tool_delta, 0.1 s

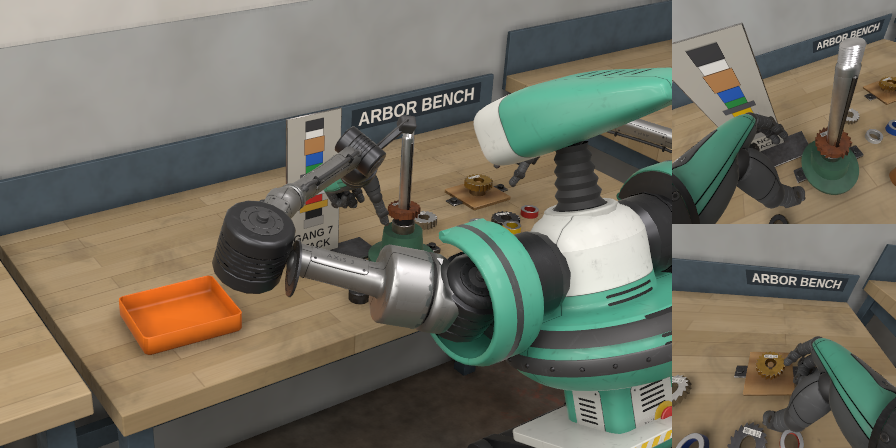R 366 878 1899, -48 87 -11, -23 0 97, 48, tips 15 4 124, 15 90 125, 6 44 74, -10 40 66, -22 39 60. L 75 818 1603, 35 91 22, 54 0 -84, 71, tips 15 -4 124, 24 -90 125, 7 -90 125, -10 -40 66, -21 -39 59. Base. Camera 957, 1 47 88, 100 -2 0

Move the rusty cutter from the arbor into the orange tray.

R523537516501499497501t500500500i500500500m500500499r500500500l500500500 L533490520503498495501t500500500i500500500m500499500r500500500l500500500 B500500500
